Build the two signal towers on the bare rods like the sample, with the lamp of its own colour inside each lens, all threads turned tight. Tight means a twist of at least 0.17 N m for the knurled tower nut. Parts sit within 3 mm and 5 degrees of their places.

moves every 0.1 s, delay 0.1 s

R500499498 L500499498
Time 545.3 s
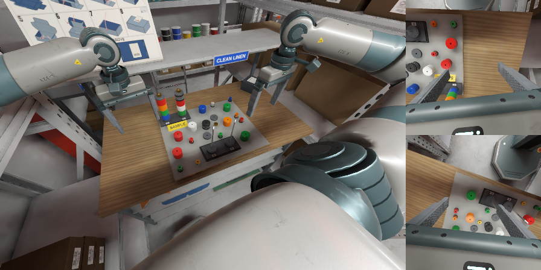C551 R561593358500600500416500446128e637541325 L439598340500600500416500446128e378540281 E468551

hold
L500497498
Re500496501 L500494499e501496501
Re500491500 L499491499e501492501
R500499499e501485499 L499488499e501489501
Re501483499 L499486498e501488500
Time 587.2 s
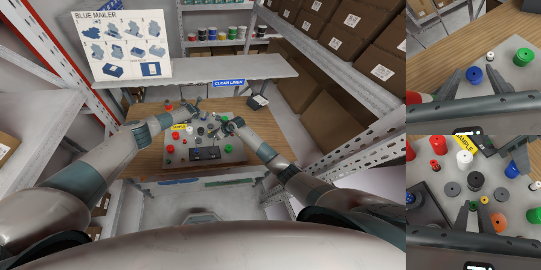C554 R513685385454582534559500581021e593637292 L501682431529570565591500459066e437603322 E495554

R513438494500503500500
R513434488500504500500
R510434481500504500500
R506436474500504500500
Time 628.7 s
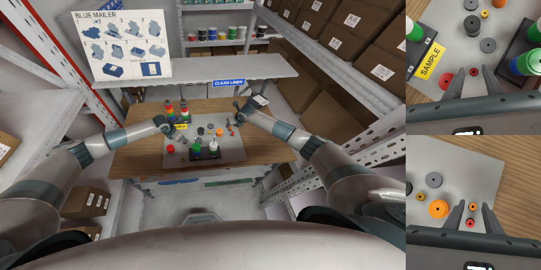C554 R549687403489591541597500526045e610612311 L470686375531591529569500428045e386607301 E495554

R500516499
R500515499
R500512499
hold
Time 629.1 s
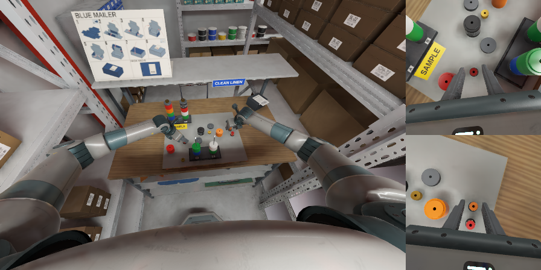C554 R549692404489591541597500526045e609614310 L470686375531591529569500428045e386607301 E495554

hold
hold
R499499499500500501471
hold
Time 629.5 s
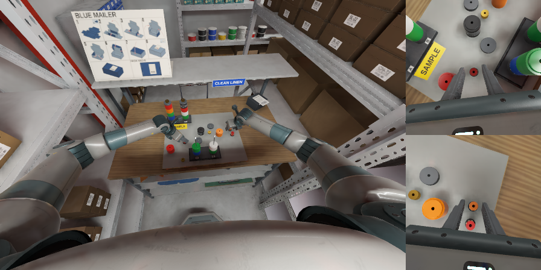C554 R549693403489591541597499526043e608615310 L470686375531591529569500428045e386607301 E495554

hold
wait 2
R500499499500500499495
R500497499
R499491498
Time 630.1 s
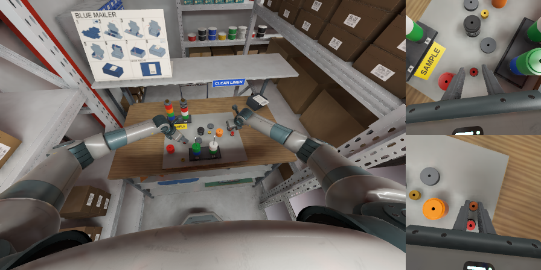C554 R549693404489591541597500526020e608615310 L470686375531591529569500428045e386607301 E495554

R496483496
R490471490500498500500
R482460483500496500500
R473453476500494500500
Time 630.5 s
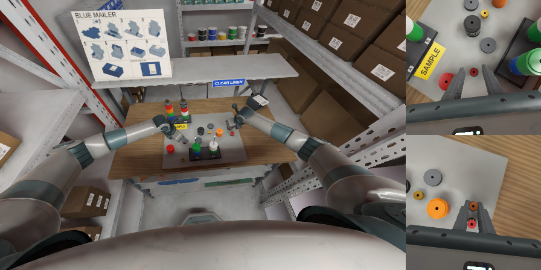C554 R547687402489591541596500527020e611613310 L470686375531591529569500428045e386607301 E495554

R465451470500492500500
R460451466499490500500
R458452463499489500500
R457453462499488500500
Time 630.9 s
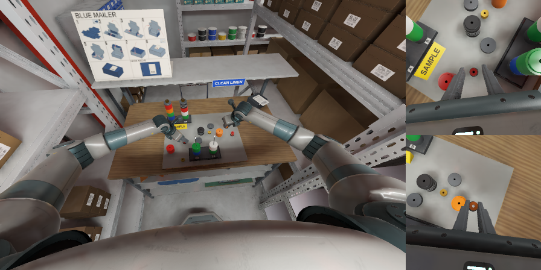C554 R538674394486590540594499534020e612610311 L470686375531591529569500428045e386607301 E495554

R456454462499487500500e493488514
R456455461499487500500e490488516
R455456461500487500500e486489517
R454458460500487501500
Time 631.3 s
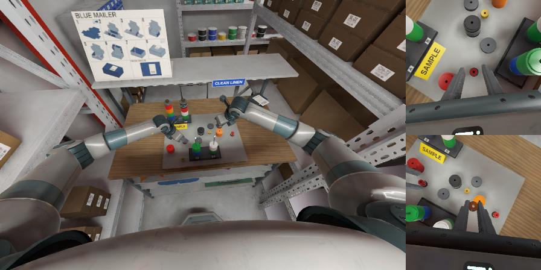C554 R524659382481591538588499547020e611607315 L470686375531591529569500428045e386607301 E495554

R453459459500487501500
R452463458499488500500
R451466457499488500500
R452474458499490500500
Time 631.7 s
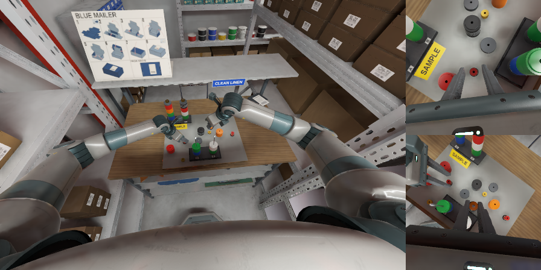C554 R507644367474590534580500560020e601604323 L470686375531591529569500428045e386607301 E495554

R455481460500491500500
R463489467500494500500
R473494475500496500500
R485498485
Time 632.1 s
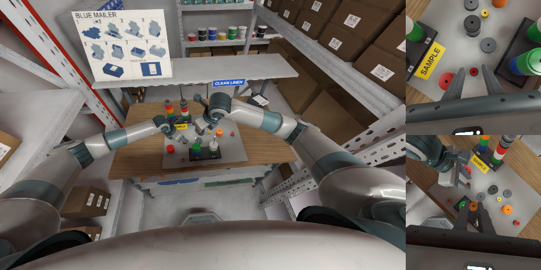C554 R493638355472591531574500568020e591605327 L470687375531591529569500428045e387607301 E495554

hold
hold
R500499499
hold
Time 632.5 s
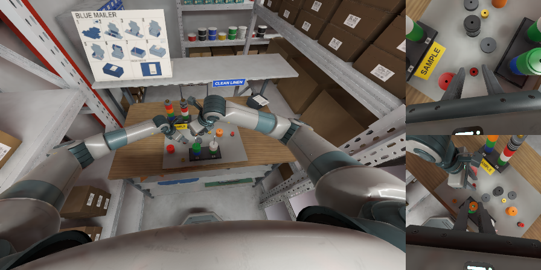C554 R490638352471591531573500568020e589605327 L470687375531591529569500428045e386607301 E495554

hold
L498495501500498500500
L496490503500495500500
L493484507501491500500
L491479509501487500500e498493504
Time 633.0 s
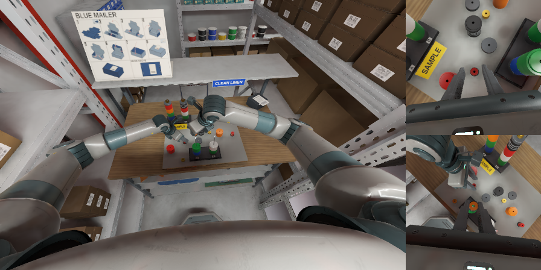C554 R490638352471591531573500568020e589605327 L469685376530591530571500430045e386606301 E495554

L489476512500484500500
L487474513500481500500
L485474514500479500500
L485475514500479500500
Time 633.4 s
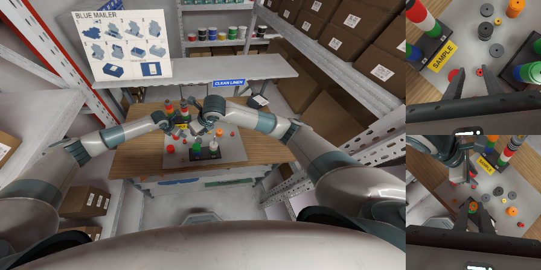C554 R490638352471591531573500568020e589605327 L466677380524591535583500444045e385604302 E495554

L485476514500480500500
L486477513500482500500
L488480511500486500500
L491483508500490500500
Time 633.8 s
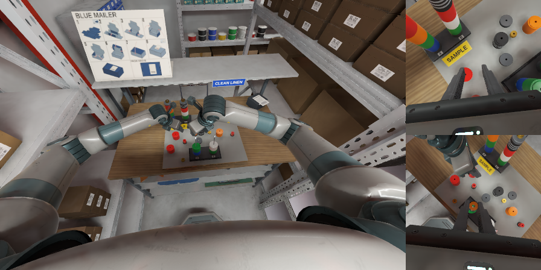C554 R490638352471591531573500568020e589605327 L461671384517591539592499462045e385603303 E495554

L495489505
hold
hold
hold
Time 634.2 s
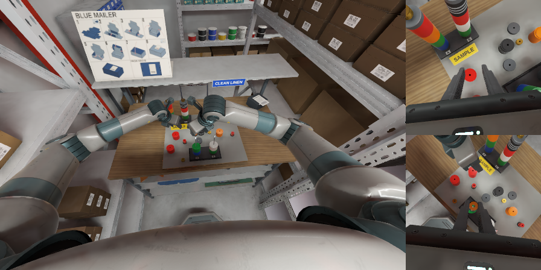C554 R490638352471591531573500568020e589605327 L459667387513591540595499470045e385602304 E495554

R501505499 L502502497501502501500
R501511499 L504506495501505501500
R501514499 L508511491500510500500
R500513499 L510515489500515500500
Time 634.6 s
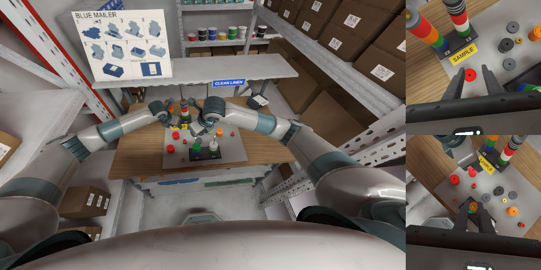C554 R490641353471591531573500568020e589607326 L460668386515591540594500466045e385602304 E495554

R500511499 L511517488500519500500
R500510499 L512518487500522500500
R501513499 L512518487500523500500
R501519499 L512519487500524500500
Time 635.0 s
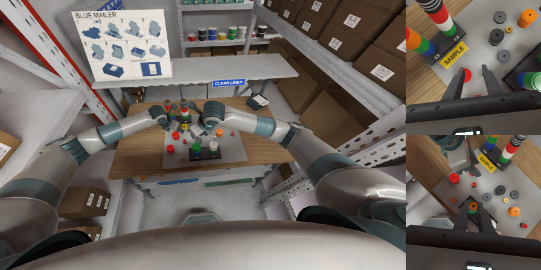C554 R490645353471591531573500568021e590609324 L464675382523591535583500445045e384603302 E495554

R501529499 L512519487500524500500
R500537499 L512519486500523500500
R500540499 L512519486500522500500
R500538498 L511518487500520499500
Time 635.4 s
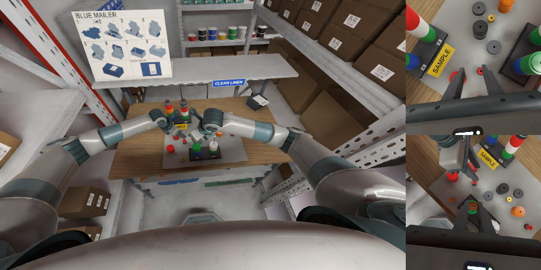C554 R490656353471591531573500568020e591614320 L467681378532591528566500425045e384603302 E495554

R500532498 L509516489500516500500e506500504
R500526499 L507513492500511500500
R501519499 L505507495500507500500
R501513499
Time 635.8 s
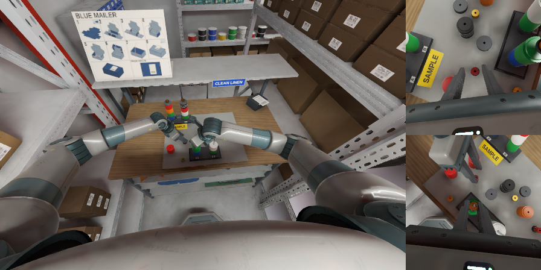C554 R490665353471591531573500569020e592617317 L470686375535591523554500416045e386604303 E495554

L501500498
R500502499500500500540
R500500499500500500540
R500500499500500500529
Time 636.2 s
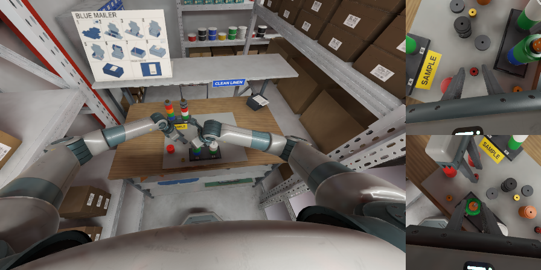C554 R490668353471591531573500568053e592618316 L470687375536591522552500415045e386604303 E495554

hold
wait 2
R501498498
R503492496
R506484494
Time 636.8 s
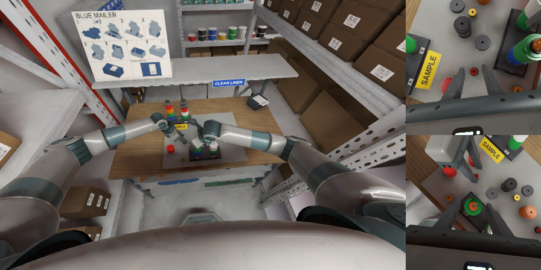C554 R490668353471591531573500568066e592619316 L470687375536591522552500415045e386604303 E495554

R511470492
R516458491e513480511
R522450494500501500500
R526451499
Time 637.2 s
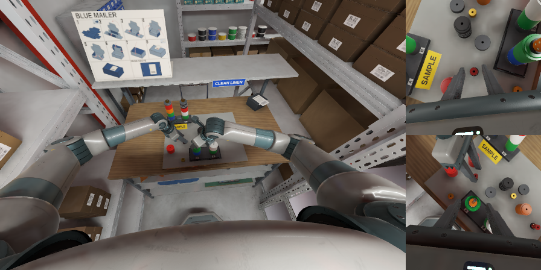C554 R494658350471590531573500568066e596613318 L470687375536591522552500415045e386604303 E495554

R528462508500502500500
R529477517500502500500
R531496529500503500500
R532512539500504500500
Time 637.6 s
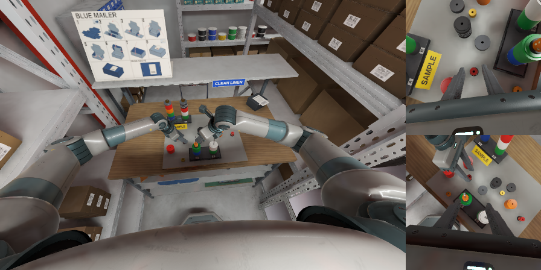C554 R502646354471590532574500567066e604607320 L470687375536591522552500415045e386604303 E495554

R533526546500504500500
R532535548500504500500
R530541547500504500500
R529545545501505500500
